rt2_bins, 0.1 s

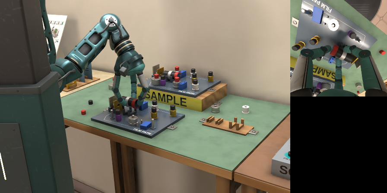R 246 -224 65, 0 0 -100, 51 86 0, 39, tips 0 -32 152, 22 13 154, -22 13 154. Base. Camera -840 -434 480, 93 14 -35, 13 -99 -6

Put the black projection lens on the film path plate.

0 128 128 128 127 128 128 214 128 128 128 128 128 128 128 128 128 128 128 128
